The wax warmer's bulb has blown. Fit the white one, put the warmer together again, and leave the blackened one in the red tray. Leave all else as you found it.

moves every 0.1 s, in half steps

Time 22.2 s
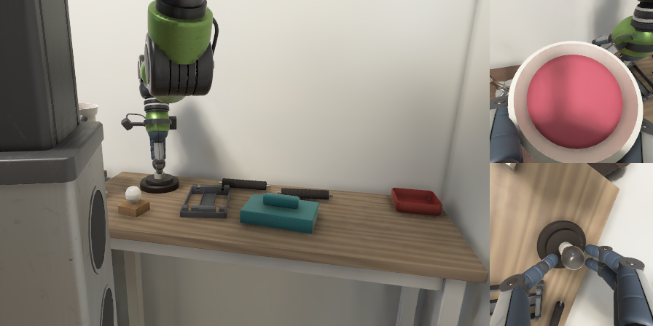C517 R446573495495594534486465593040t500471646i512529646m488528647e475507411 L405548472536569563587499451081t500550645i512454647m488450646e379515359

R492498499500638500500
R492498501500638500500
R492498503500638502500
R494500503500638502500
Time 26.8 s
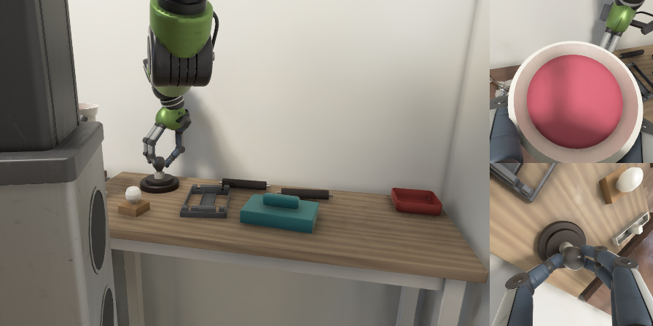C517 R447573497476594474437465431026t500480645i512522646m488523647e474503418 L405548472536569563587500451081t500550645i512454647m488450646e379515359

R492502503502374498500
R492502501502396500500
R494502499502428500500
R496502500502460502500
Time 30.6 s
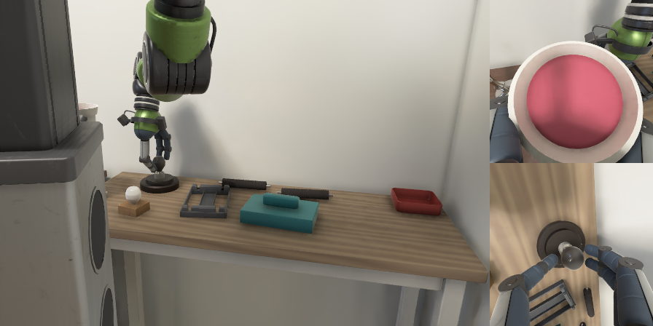C517 R445573495513594532534465588040t500471645i512528647m488528647e474506412 L405548472536569563587500451081t500550645i512454647m488450646e379515359

R494498501500636502500
R494500503500638502500
R496498504500626502500
R496498504500604500500
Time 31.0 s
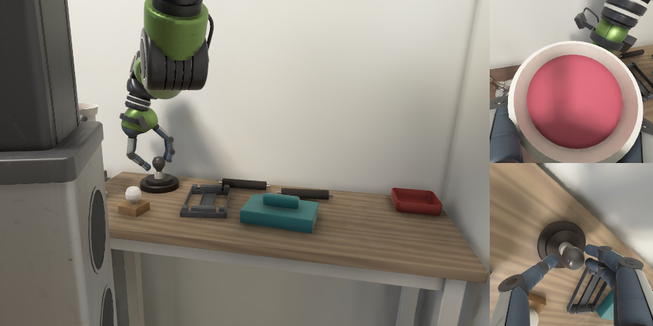C517 R444573496531594513586466538040t500471645i512528647m488528647e472505414 L405548472536569563587499451081t500550645i512454647m488450646e379515359

R498498502500570500500
R500498500502538500500
hold
hold
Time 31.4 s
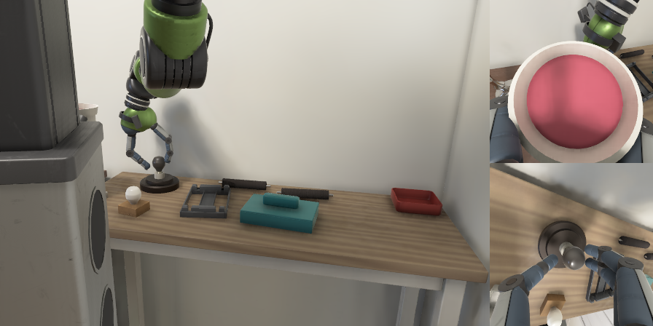C517 R444573496534594506592466516040t500471645i512528647m488528647e472504415 L405548472536569563587499451081t500550645i512454647m488450646e379515359

hold
Rt500503501i500496500m500495500
Rt500504501i500495500
Rt500504500i500495500m500494500
Rt500506500i500495500m500494500
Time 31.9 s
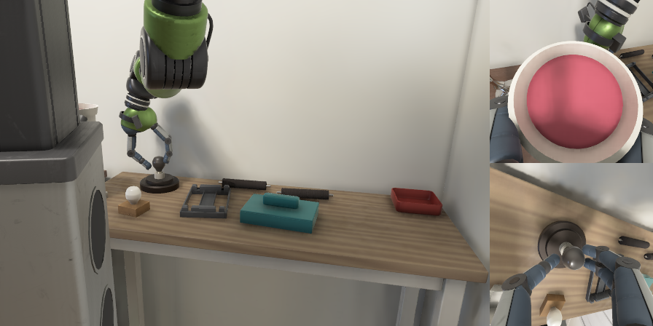C517 R444573496534594506592466517033t500474646i512524647m488524647e472504415 L405548472536569563587499451081t500550645i512454647m488450646e379515359

Rt500506500i500495500m500499500
Ri500499500
Rt500502499i500498499m500496499
Rt500507497i500494498m500491498
Rt500510496i500491497m500489497
Rt500509497
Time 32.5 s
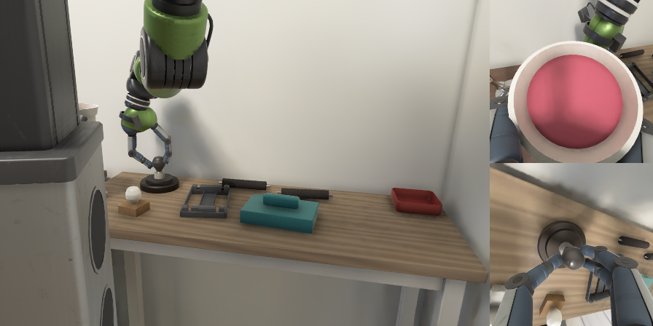C517 R444573496534594506592466517026t500479645i512522646m488522647e472504415 L405548472536569563587499451081t500550645i512454647m488450646e379515359

Rt500509497i500491498m500490497
R500502496
R500504496500496500500t500510497m500489497
R501504494500478500500
R503504492498452500500t500511496i500490497m500488496
R505504491498416500500t500512496i500489497m500487496
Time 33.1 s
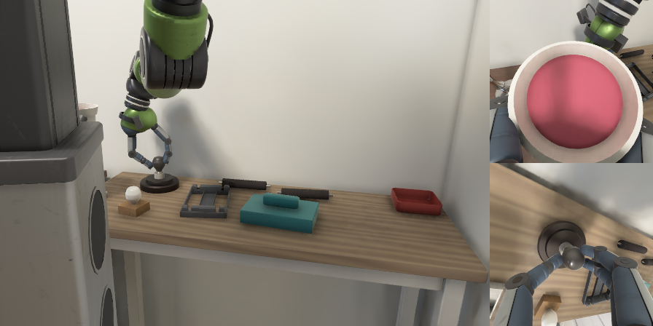C517 R444573496533594510590465527026t500479645i512522646m488522647e472505415 L405548471536569563587500451081t500550645i512454647m488450646e379515359

R507502489498388500500
R509502489500370500500
R511502491500362500500
R511502491498360500500
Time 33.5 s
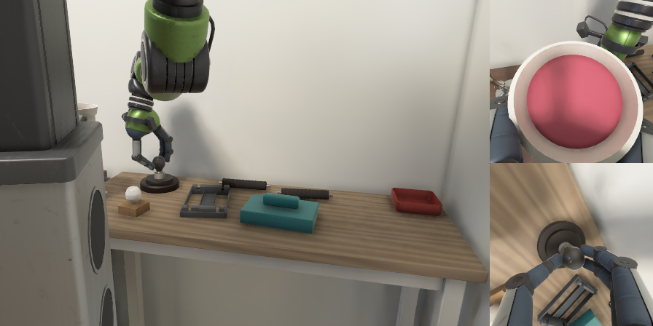C517 R445573495519594530551465578026t500479645i512521646m488522647e473506412 L405548471536569563587499451081t500550645i512454647m488450646e379515359

R513502493498360500500
R512502497498362500500
R514502500498362500500
R512502501498362498500
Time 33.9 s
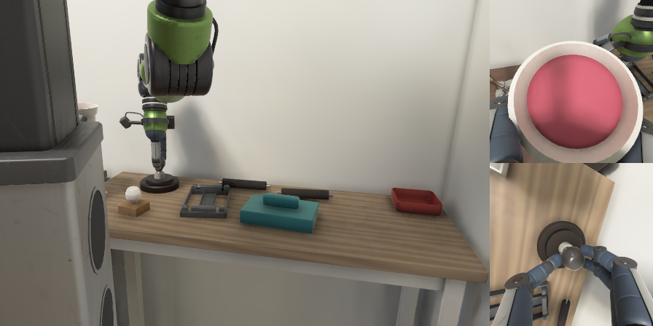C517 R446573495491594534477465591026t500479645i512521646m488522647e475507411 L405548471536569563587499451081t500550645i512454647m488450646e379515359

R512502503500362498500
R511502505500362498500
R509502507500362498500
R507502509500360498500
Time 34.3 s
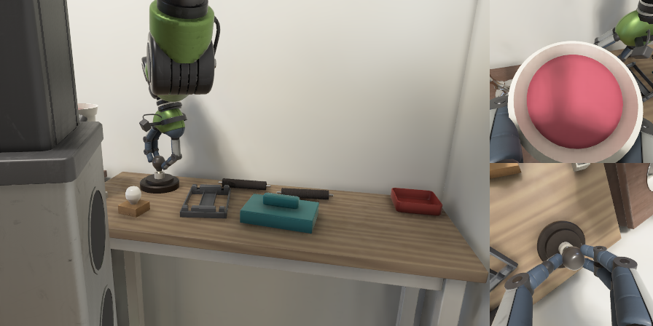C517 R447573496469594516418465546026t500479645i512521646m488522647e475506412 L405548471536569563587500451081t500550645i512454647m488450646e379515359

R505502511500360498500
R503502510502360498500
R499502510502362498500
R497502510502362498500
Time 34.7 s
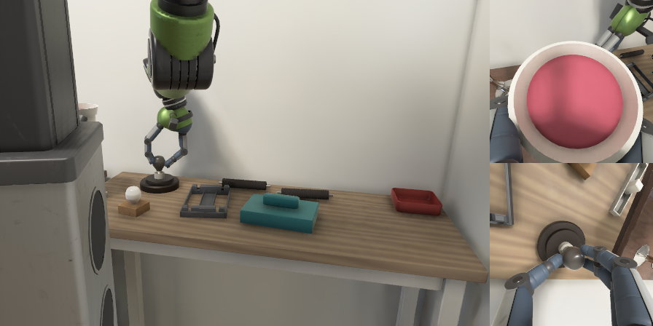C517 R447573497467594489411465471026t500479645i512521646m488522647e475505416 L405548471536569563587500451081t500550645i512454647m488450646e379515359

R495502507502362500500
R493502507502362500500
R491502505502364500500
R492502503502384500500
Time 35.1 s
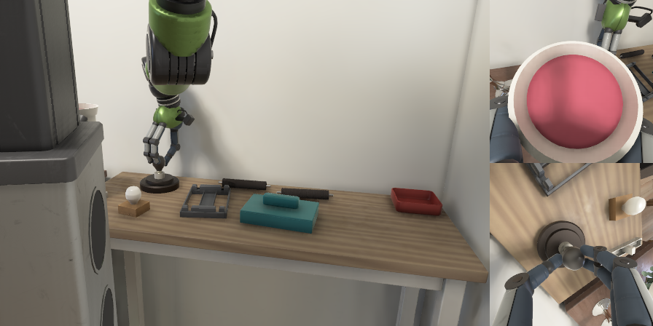C517 R446572498485594468460465415025t500479645i512521646m488522647e473503419 L405548472536569563587500451081t500550645i512454647m488450646e379515359

R494502501502410500500
R496504500502446500500
R498504500
hold
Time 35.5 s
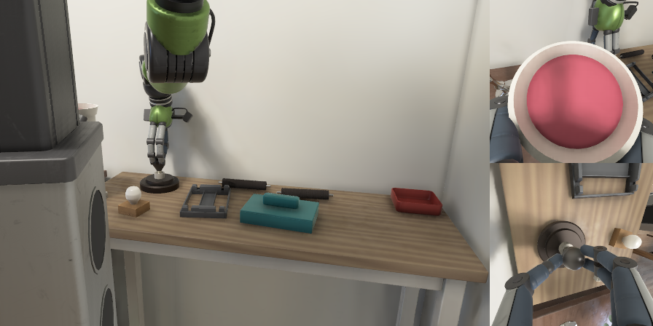C517 R446572498499594465497465406025t500480645i512522646m488522647e473502419 L405548471536569563587500451081t500550645i512454647m488450646e379515359

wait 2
Rt500506498i500494498m500493498
R500502498t500499500i500499500m500499500
Rt500498500i500501500m500501500
Rt500497500i500502500m500502500
Rt500496500i500503500m500503500
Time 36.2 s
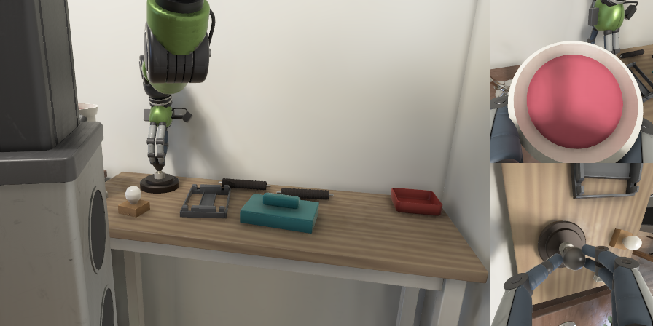C517 R446573498499594465498465406030t500478645i512524647m488525647e473502419 L405548472536569563587500451081t500550645i512454647m488450646e379515359

Rt500494500i500505500m500504500
Rm500504500
Rm500502500
Rt500498501i500501500
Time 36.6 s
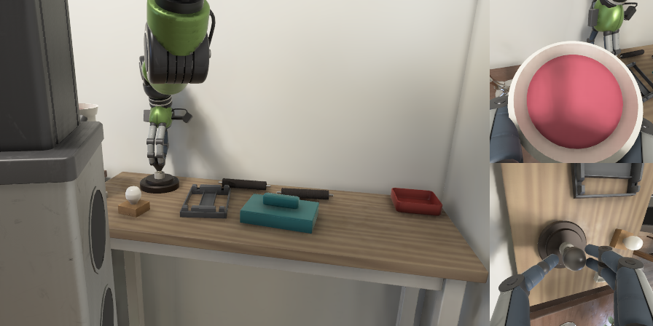C517 R446573498499594466498466406040t500472645i512529647m488529647e473503419 L405548472536569563587499451081t500550645i512454647m488450646e379515359

Rm500499500
R500496498i500499500
hold
R502496498500512500500
R504496498500532500500
R506496497500566500500
